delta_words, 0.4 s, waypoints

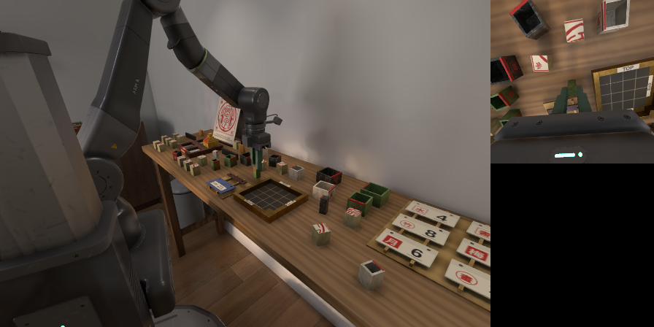R 21 336 739, -1 100 0, 51 0 -86, 17. Base. Camera 396, -2 41 91, 100 6 0

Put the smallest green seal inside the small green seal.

R left 31 up 56 away 21 ccw 16 close 17 B500500500
